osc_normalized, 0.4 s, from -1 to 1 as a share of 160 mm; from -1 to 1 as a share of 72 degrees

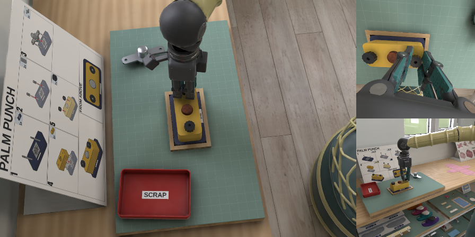R 794 -7 107, 0 0 -100, -14 -99 0, 22. Camera 791 509 964, 2 -45 -89, -100 1 -3

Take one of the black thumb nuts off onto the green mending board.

[-0.002, -0.002, 0.007, 0.000, 0.000, 0.056, 0.72]
